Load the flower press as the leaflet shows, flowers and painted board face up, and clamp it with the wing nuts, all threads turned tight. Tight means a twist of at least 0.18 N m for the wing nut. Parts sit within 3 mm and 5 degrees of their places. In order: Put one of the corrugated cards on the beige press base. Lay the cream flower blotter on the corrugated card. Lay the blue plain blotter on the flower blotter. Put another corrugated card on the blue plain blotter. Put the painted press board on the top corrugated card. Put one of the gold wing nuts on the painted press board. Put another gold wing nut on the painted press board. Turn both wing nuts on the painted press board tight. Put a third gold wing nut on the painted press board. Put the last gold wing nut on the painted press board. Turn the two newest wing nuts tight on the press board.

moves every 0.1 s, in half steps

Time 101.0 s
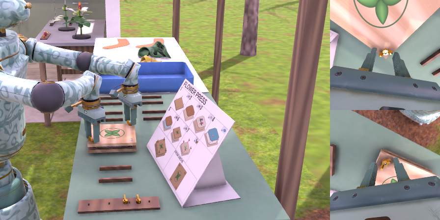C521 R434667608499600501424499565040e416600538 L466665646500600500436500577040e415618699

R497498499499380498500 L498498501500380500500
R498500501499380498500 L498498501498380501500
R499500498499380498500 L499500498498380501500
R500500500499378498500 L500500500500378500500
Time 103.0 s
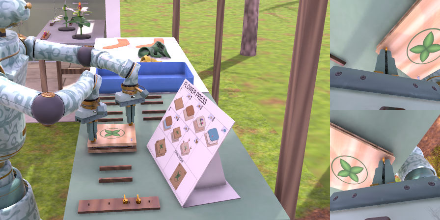C521 R434667608500600500425500433003e416609538 L466665646500600500413500452003e416611700

R497500499500592500500e502488499 L498498501500598500500
R497500499501594502500 L498498501501600497500
R497500499501586502500 L498498501499592498500e499508503
R497500499500556500500 L498498501500558500500
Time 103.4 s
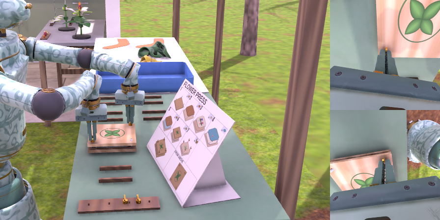C521 R434667608499600500401499489005e416605538 L466665646500600499401500517003e416614700

R499500498500524500500 L499498503500522500500
L499498503502506499500
hold
L499498503502508499500
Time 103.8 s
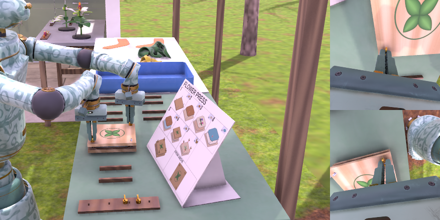C521 R434667608499600500400499493005e416605538 L466665646500600499402500522003e416614700

L499498503502544499500
L499498503502584499500
L499498503502602499500
L499498503502598499500
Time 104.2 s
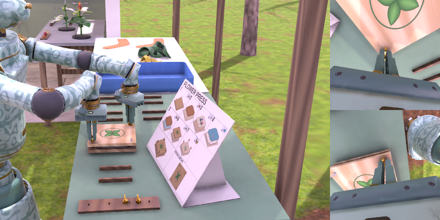C521 R434667608499600500400499493005e416605538 L466665646500600499431500572006e416616699

L498498501502564499500
hold
L497498502500508500500
hold
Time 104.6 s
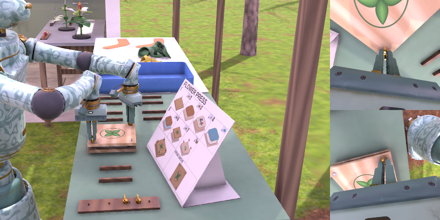C521 R434667608499600500400499493005e416605538 L466665646500600499445501584008e415617699

hold
L497498502501500502500
R500500500499500498525 L497498502501498502522
hold
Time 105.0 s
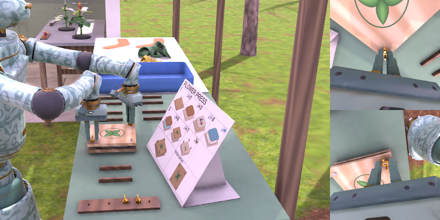C521 R434667608500600500400500493030e416605538 L466665646500600499444500583025e415617699

R498500501500500500500
hold
R499496498 L499496498500500500509
R499480498 L497480502500498500500
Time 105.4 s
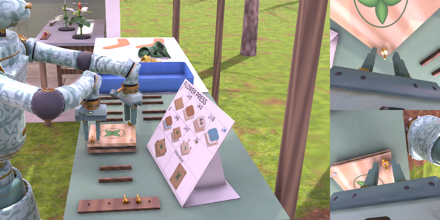C521 R434667607499600500400499493030e416605538 L466665646499600500444500583039e415617699

R502464492500500500486 L494464513500494500500
R516468463500498500500 L482468549500478500500
R531482429500496500500 L465482587500460500500
R542492401500496500500 L455492614500450500500
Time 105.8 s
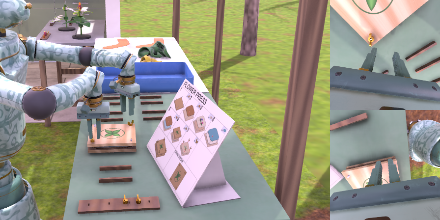C521 R439661597499600500400500491016e412602532 L461659659501600499429501570039e415615712

R546498388500494500500 L452494625501444502500
R551500380499494498500 L448492630502442503500
R551500380499496498500 L450492629499442503500
R551498380499496498500 L451494630499442503500
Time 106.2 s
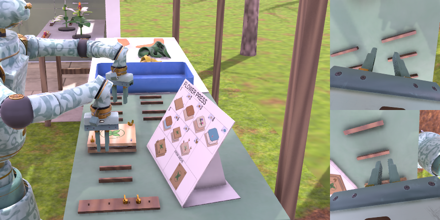C521 R449661572500600501401500488016e400604520 L451658687502600499406502534039e406612740

R549500381497494499500 L452494628500442504500
R551500378497494499500 L454492619502446503500
R551500380499494498500 L459494605501452502500
R552500379499496498500 L468496581501464502500
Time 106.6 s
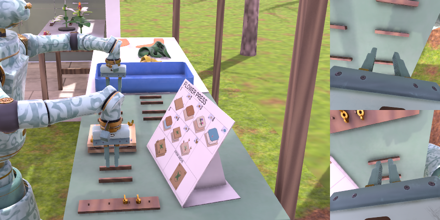C521 R461661546500600501401500483016e395605516 L442656711501600500400501498039e390608759

R551500385499496498500 L478496554501476502500
R548506391499494498500 L489498529501486502500
R542508404
R528516437497498499500
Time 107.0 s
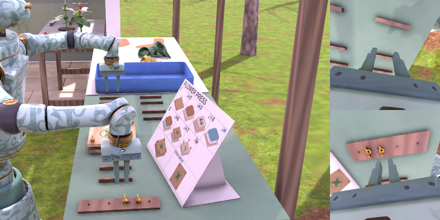C521 R470663524500600501402500481016e397607518 L440656716500600500401500489039e385607764

R515524470
R506516490
hold
hold
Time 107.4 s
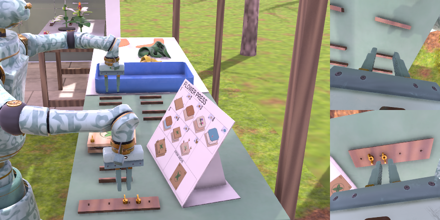C521 R471666521500600500402500480016e399608519 L440656716500600500401500489039e385607764

R499500503
R499502503
R502514503499496498500
R503526505499494498500
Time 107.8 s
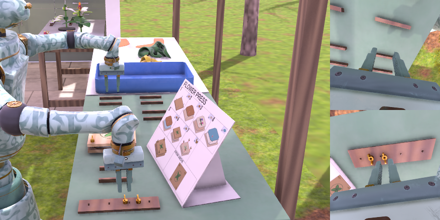C521 R471668522500600500402500478016e399609519 L440656716500600500401500489039e385607764

R503532505500494500500
R499530503e502504503
R500526500
R500520500
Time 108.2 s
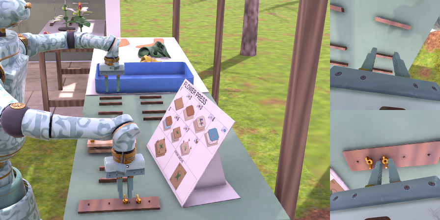C521 R472674522500600500403500477016e400610520 L440656716500600500401500489039e385607764

R498512501
R498504501500498500484
hold
hold
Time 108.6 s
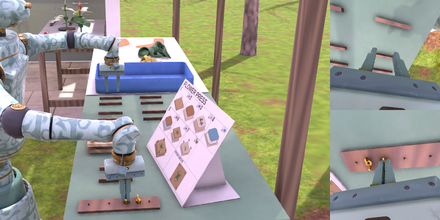C521 R472675522500600500403500476003e400611520 L440656716500600500401500489039e385607764

hold
R500496500
R500480500
R498462501
R496436505
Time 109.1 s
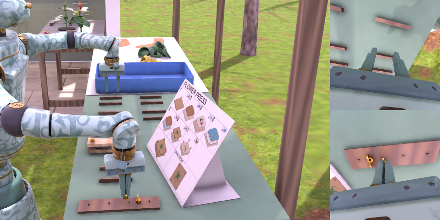C521 R472670523500600500403500476003e400610520 L441656716500600500401500489039e385607764

R493422516500494500500
R480436553500476500500
R467462591500458500500
R460484614500446500500
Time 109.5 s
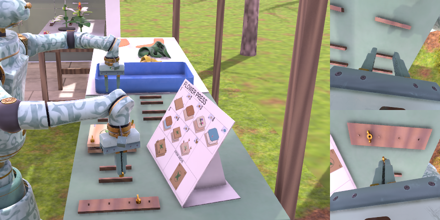C521 R467658536501600499410501456003e397606517 L440656716500600500401500489039e385607764

R457494622501442502500
R455500626501442502500
R456500627501442502500e521498516
R457500625501442502500e529496522
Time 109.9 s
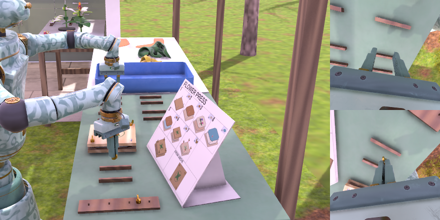C521 R458658563501600499437500422003e399606519 L440656716500600500401500489039e385607764

R455500626501440502500
R455500626501442502500
R455500626501442502500
R455500626500442500500
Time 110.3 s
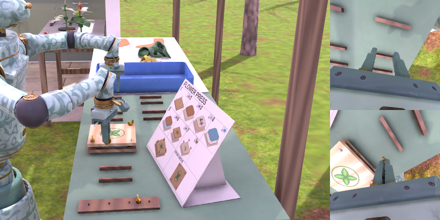C521 R449658590501600500476500403003e408606527 L440656716500600500401500489039e385607764

R457500625500444500500
R457500625500442500500
R457500625501442502500
R457500622501444502500
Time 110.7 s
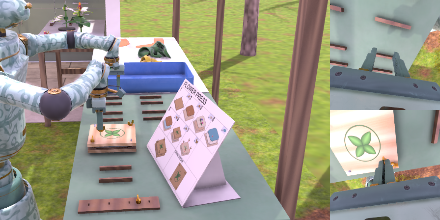C521 R440658616500600499519499402003e420608544 L440656716500600500401500489039e385607764

R459500616502446499500
R462498605502450499500
R468498588502458499500
R475498572500468500500
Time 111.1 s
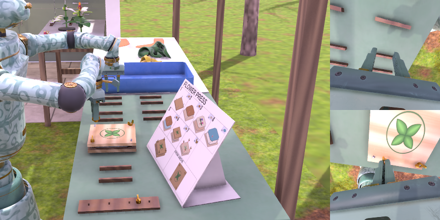C521 R432658638501600500551499414003e427609564 L440656716500600500401500489039e385607764

R479500556500474500500
R489498532
R497498511502496499500
R500498500
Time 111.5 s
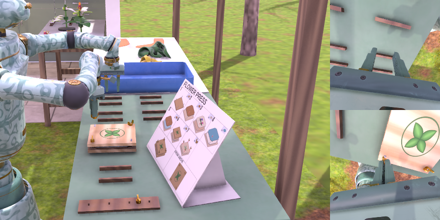C521 R430658644501600500559499419003e428610572 L440656716500600500401500489039e385607764

hold
hold
hold
R498510501
R497522502
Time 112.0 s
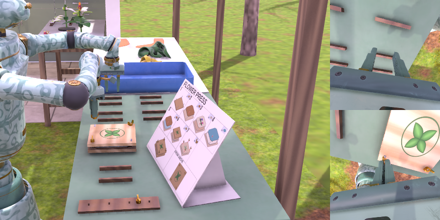C521 R430659643501600500559499419003e428610572 L440656716500600500401500489039e385607764

R497526502
R498522501
R499518498
R499512498
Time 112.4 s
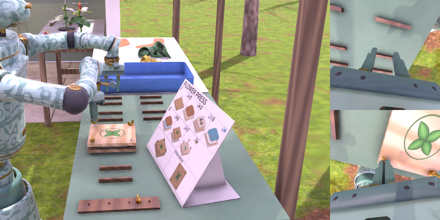C521 R430664644501600500559499419003e428614572 L440656716500600500401500489039e385607764

R499510498
R500510500
hold
R498502501500508500500
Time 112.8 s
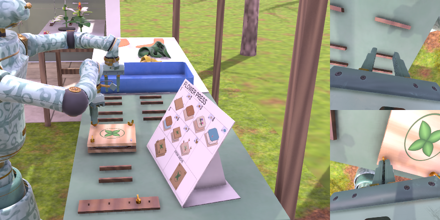C521 R430666643501600500559499419003e427615571 L440656716500600500401500489039e385607764

R498502501500550500500
R498502501500594500500
R498502501501616502500e504472500
R500502500500622500500
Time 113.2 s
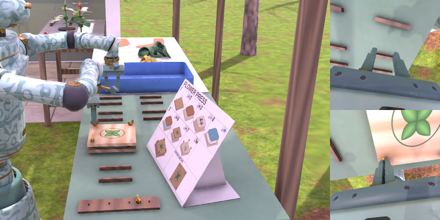C521 R430666644500600500505500400003e428611571 L440656716500600500401500489039e385607764

R500502500500620500500
R499502498500622500500
R499502498500622500500
R499502498501620502500
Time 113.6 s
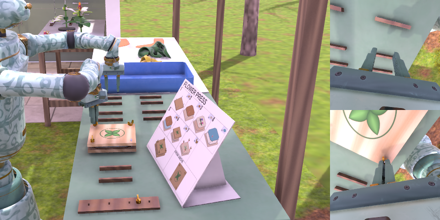C521 R430666644500600500425500434003e429602572 L440656716500600500401500489039e385607764

R498502497501620502500
R498502497499620503500
R496502498499620503500
R496502498501622502500
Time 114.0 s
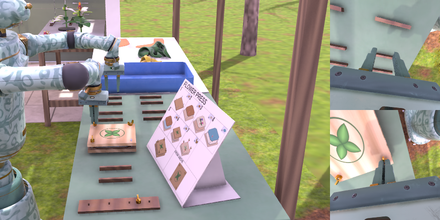C521 R430666644500600500402500517003e428594574 L440656716500600500401500489039e385607764

R496502498501620502500
R496502498499614503500
R494502497499572503500e498486504
hold
